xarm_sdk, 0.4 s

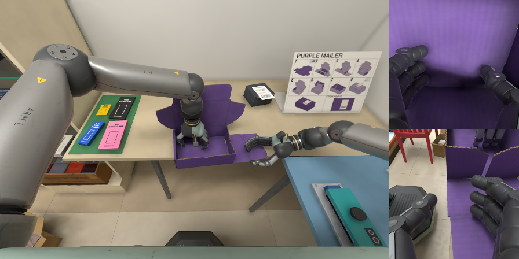R 456 -236 42, -4 89 -44, 99 9 8, 44, tips 0 -33 145, 23 31 146, 0 29 146, -23 30 147. L 525 5 17, -1 -1 -100, -7 100 -1, 73, tips 0 45 144, 23 -42 146, 0 -46 146, -23 -44 146. Base. Head 0 50. Camera 128 -3 592, 64 0 -77, 0 -100 0
right.set_servo_cartesian([456.1, -235.7, 41.8, 169.4, -63.1, 104.6])
right.set_gripper_position(298)
right.move_thumb(0.0, -32.6, 145.1)
right.move_index(23.0, 30.5, 146.1)
right.move_middle(0.0, 29.2, 146.3)
right.move_ring(-23.0, 29.6, 146.7)
left.set_servo_cartesian([525.0, 4.9, 17.4, -179.3, -0.5, -175.9])
left.set_gripper_position(494)
left.move_thumb(0.0, 44.8, 144.1)
left.move_index(23.0, -41.9, 146.0)
left.move_middle(0.0, -46.2, 146.1)
left.move_ring(-23.0, -44.0, 145.8)
base.move(0.0, 0.0, 0.0)
head.move(-0.1, 50.0)

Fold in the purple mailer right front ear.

right.set_servo_cartesian([456.9, -234.8, 40.7, 169.8, -63.2, 104.4])
right.set_gripper_position(297)
right.move_thumb(0.0, -32.4, 145.2)
right.move_index(23.0, 29.5, 146.1)
right.move_middle(0.0, 29.1, 146.2)
right.move_ring(-23.0, 29.6, 146.9)
left.set_servo_cartesian([525.3, 11.6, 5.7, -180.0, -1.5, -177.9])
left.set_gripper_position(479)
left.move_thumb(0.0, 43.1, 145.1)
left.move_index(23.0, -42.3, 146.3)
left.move_middle(0.0, -44.7, 146.4)
left.move_ring(-23.0, -43.2, 146.7)
base.move(-0.2, 0.0, 0.0)
